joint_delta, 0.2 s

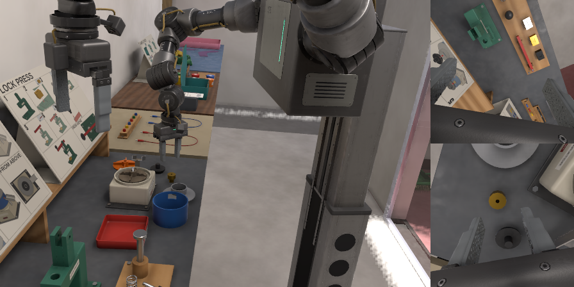R joints 78 40 -124 116 -54 -26 -141, 368 -286 103, 0 0 -100, 85 53 0, 48. L joints 134 34 -137 99 -66 32 -173, 532 341 468, 0 0 -100, -64 77 0, 110. Torso joints 891. Base. Camera 410 965 685, -14 -91 -39, -99 13 7

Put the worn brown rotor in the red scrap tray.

R551461525500447557546500 L499499499497500501498500
